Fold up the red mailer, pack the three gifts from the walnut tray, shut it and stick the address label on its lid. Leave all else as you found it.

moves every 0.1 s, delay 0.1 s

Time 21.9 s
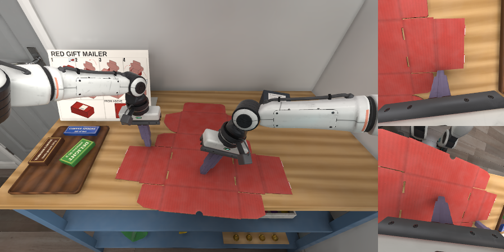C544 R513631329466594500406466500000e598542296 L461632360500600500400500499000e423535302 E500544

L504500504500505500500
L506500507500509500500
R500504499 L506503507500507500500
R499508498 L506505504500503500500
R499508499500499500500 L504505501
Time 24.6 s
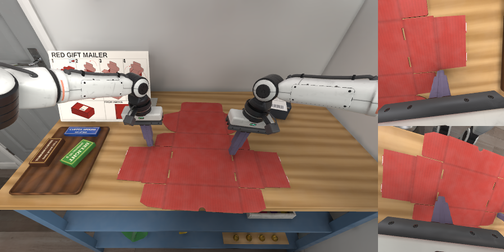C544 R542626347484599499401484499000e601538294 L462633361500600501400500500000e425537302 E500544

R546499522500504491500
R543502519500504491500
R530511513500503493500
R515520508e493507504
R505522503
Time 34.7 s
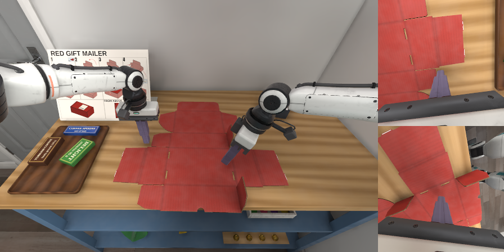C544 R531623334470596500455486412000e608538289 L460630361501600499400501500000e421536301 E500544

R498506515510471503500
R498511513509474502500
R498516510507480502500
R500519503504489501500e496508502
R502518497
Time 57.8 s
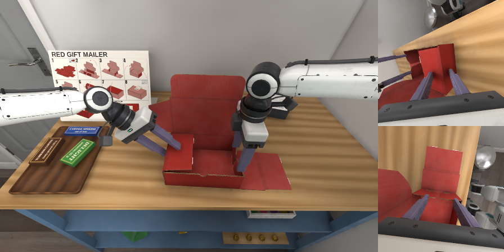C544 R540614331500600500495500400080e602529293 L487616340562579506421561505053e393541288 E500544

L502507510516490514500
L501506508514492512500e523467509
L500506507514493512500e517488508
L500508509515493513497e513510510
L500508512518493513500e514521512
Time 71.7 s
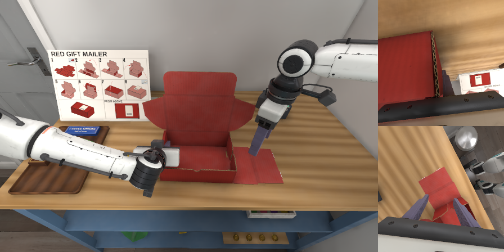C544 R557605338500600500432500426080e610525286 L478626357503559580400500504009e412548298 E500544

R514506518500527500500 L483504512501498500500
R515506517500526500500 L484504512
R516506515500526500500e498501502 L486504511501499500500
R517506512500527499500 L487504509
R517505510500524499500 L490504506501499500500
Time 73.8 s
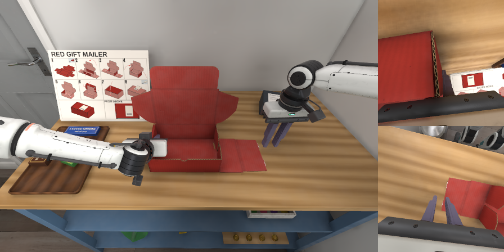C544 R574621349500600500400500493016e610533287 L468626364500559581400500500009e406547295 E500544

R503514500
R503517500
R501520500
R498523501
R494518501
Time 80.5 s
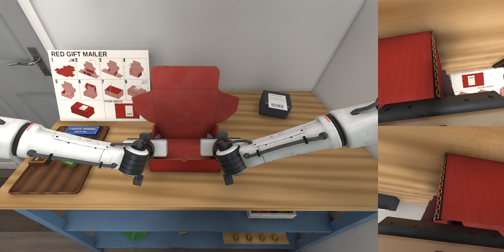C544 R525626365498559581400499499025e588543300 L468627365500559581400500500009e406547295 E500544

R502501500500500499490
R500502500500500499492
R498501500500500499484
R499501501
hold
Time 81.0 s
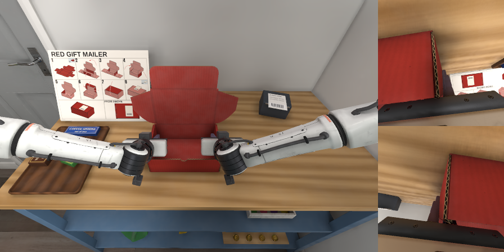C544 R527626365500559581400500500009e588543300 L468627365500559580400500500009e406547295 E500544

L500503500
hold
hold
R498501501500500500510
R498501501500500500506
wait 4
R501500500500500497500
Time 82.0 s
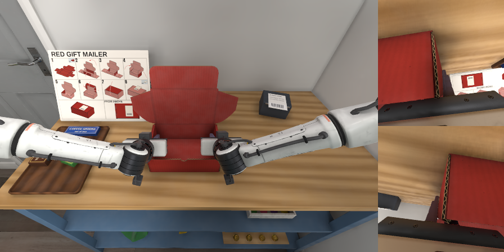C544 R526626365500559581400500500015e587543300 L468627365500559580400500500009e406547295 E500544

R504500499501500489500
R505502499501500487500e487503504
R503507499501501492500e495512501
R502511499502501497500
R502515499503501499500
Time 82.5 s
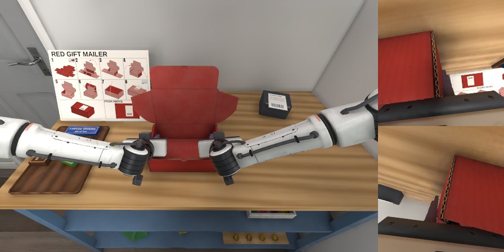C544 R527626365507558581401513499017e584544302 L468627365500559580400500500009e406547295 E500544

R501520498504501499500
R501525496505500499500
R501529496506500498500e494530498
Re495533497
R503524496505501497500
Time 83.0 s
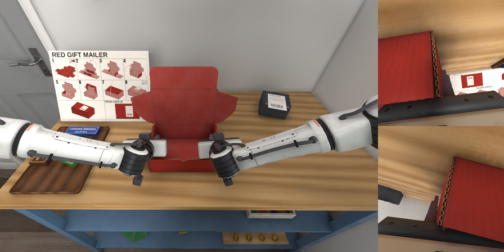C544 R527627366505557582401512498017e585548302 L468627365500559580400500499009e406548296 E500544

R503515498504501497500
R503507500504501497500
R503502502504501497500
R503499502
hold
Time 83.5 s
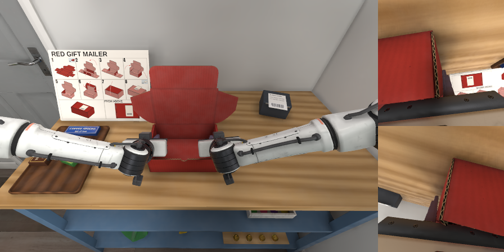C544 R527627364506562578401512498018e587547300 L468626364499559580400500499009e406547296 E500544

R502499503505501498500
hold
hold
R502504501505501499500
R502508500506501499500
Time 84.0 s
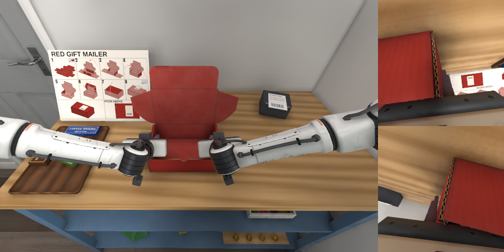C544 R527627364506560580401512499017e587548300 L468627364500559581400500500009e406547295 E500544

R502512499506501498500
R502516498
R502518497506500498500
R502519497
R502520497
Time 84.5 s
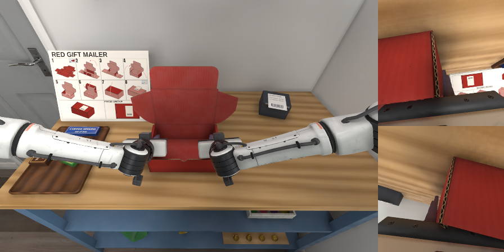C544 R527627365506558581401512499017e587549301 L468627365500559580400500500009e406547296 E500544

hold
R502519497
hold
hold
R502521497508500497500
R502524497509500497500
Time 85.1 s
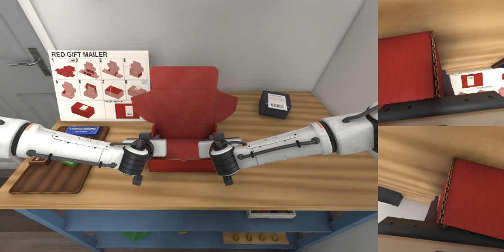C544 R527627365506559581401512499017e587549301 L468627365500559580400500500009e406547296 E500544

R502526496510500498500
R502528495
R502530495509501497500
R503532494509501497500
hold
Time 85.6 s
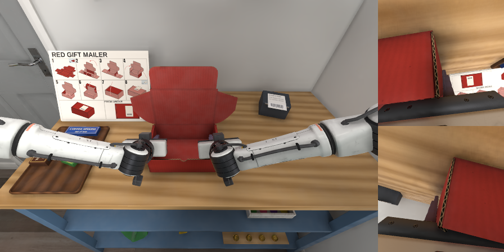C544 R526627366504557582401511497017e587550301 L467627365499559580400500499009e406547296 E500544

R504532494509502497507
hold
R505533493
hold
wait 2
R506535493507504496510
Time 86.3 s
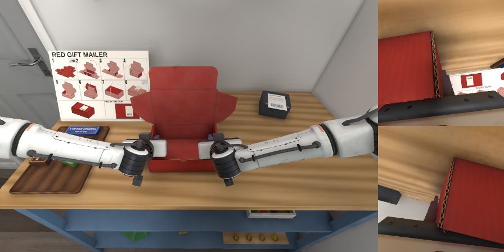C544 R526627366503556583401511496018e587551301 L467627365499560580400500499009e406547296 E500544

R507537492506504495500
R509539492506506495500
R510540491506507495500
R500503503500500500500 L500503503499500500500
R499502503500500501500
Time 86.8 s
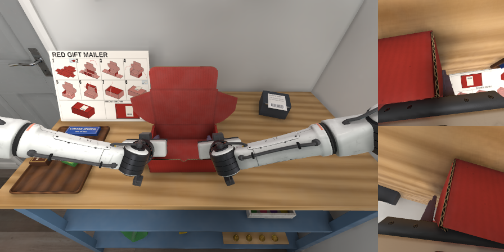C544 R525628365502562579401512493028e587550301 L468627365499560580400500499009e406547296 E500544

hold
hold
hold
L500503499500500500515
hold
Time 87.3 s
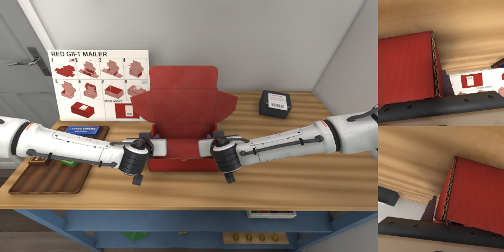C544 R526627365503561579401512494028e588549300 L467627365499560580400500499009e406547295 E500544

hold
hold
L500501500
R501502499504503504500 L500491500
R502498498506505510500 L500475500
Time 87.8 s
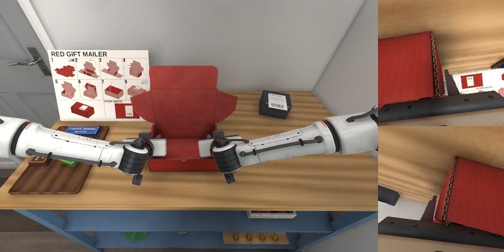C544 R526627365503560580401511495028e588549300 L467627364499561580400500499024e406547295 E500544

R502498497505505510500 L501461500e493476498
R502500499 L501455500500500500500e495470497
L511460499494500499500
L527470496486500496500
L541481493480501494500
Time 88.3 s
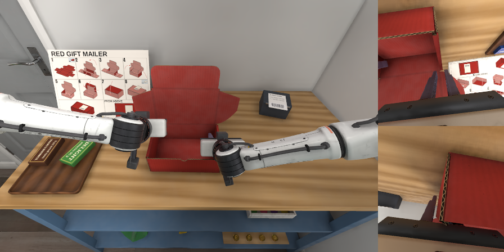C544 R527625365501557582400501500028e591551298 L471606364500565576400501499024e403534294 E500544

L550491490476502494500e532482512
L553497489475502493500e536490513
L552500491477502493500e538500513
L548504494481502494500e538508512
L545506497485502495500e539511510
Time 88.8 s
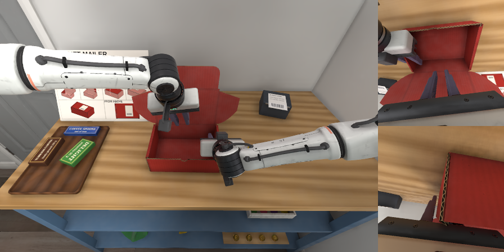C544 R526626365501557582400501501028e591552298 L498602359512590542401513499024e420527300 E500544

L542508499488502496500
L540509501490502497500
L537508502491502497500
L534507503492501497500
L522505503495501498500
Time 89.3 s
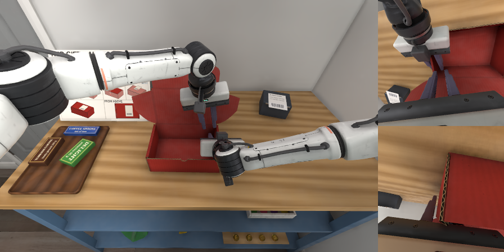C544 R526625365501557582400501501028e591552298 L521606359519596520402519499024e443535304 E500544

L509503501498500499500
hold
hold
L499500501
hold
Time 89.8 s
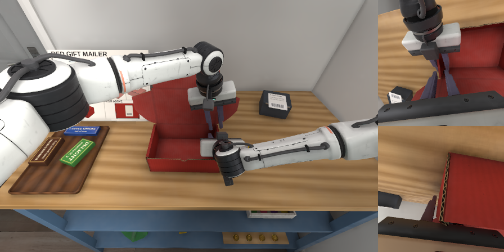C544 R526625365501557582400501500028e591552298 L525607359520596517402521499024e451537304 E500544

hold
L499499501
hold
L500500500
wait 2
R503502498502501500479 L500503500500501500476
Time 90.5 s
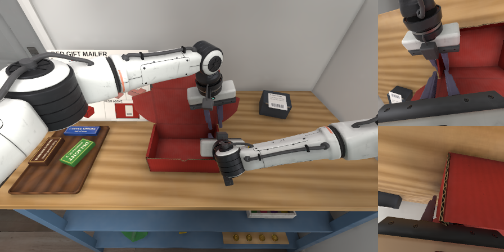C544 R526625365501557582400501500028e591552298 L524606359520596517402521499024e450537304 E500544

R505501496502502500500 L501505499
R504502496501502500500 L502506498500501500500
L502506498
L501506499500501500500
L501506499
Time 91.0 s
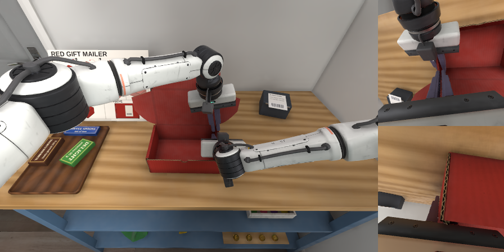C544 R527625364503558582400501503009e591552298 L525609359521596517402521500000e450538304 E500544

L501504500500501500500
hold
hold
hold
hold
hold
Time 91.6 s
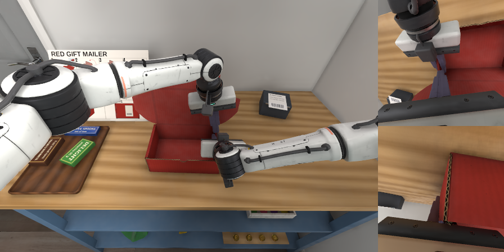C544 R527625364503557582400501503009e591552298 L525610358521596517402521502000e450539304 E500544

L501501500
hold
hold
L500500500
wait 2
L499503500
L499506499
L499509499e499501501
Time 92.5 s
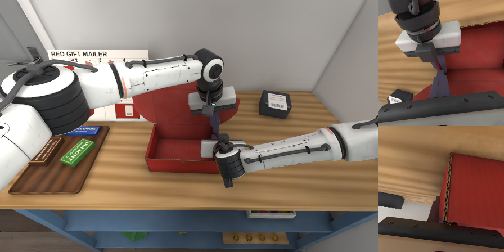C544 R527625364503557582400501503009e591552298 L525611358521596517402521502000e450539304 E500544

L498510498
L497514497
R501502500501500500497 L497517496
L497518496
R501501500501500500505
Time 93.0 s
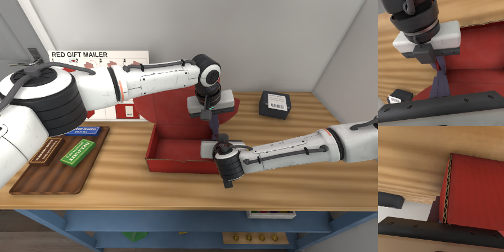C544 R528626364503556582400501503010e591553298 L525613358523596518403523502000e449540304 E500544

hold
hold
hold
R501501500
hold
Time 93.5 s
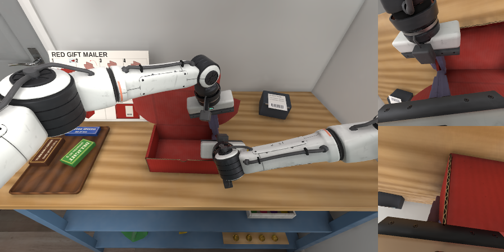C544 R528626364503556583400501503009e591553298 L525613358523596518403523502000e448540304 E500544

hold
R501501500501500500521 L496505496
L496494497
L496484498
L499476501
L499484501
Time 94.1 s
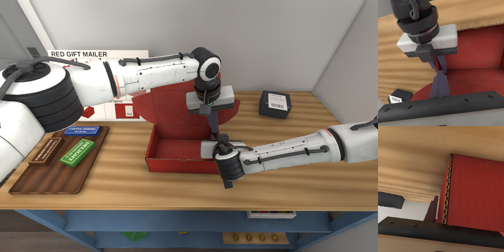C544 R528626363503556583400501503029e591553298 L524608357521596517402521502000e448538304 E500544

hold
hold
L500500500
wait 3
R500501501500500500525 L486498498500500501540e486493500
L470496496500501501540
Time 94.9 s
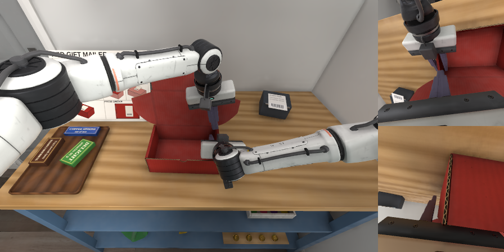C544 R528626363503556583400501503030e591553298 L524605357521596517402521502000e448536304 E500544

L458497494499503501540
L452500494498504503540
L450502494497504504540
R500498500 L450503495497505503540e463497493
R501485500501500500500e502488501 L449504495497505503530
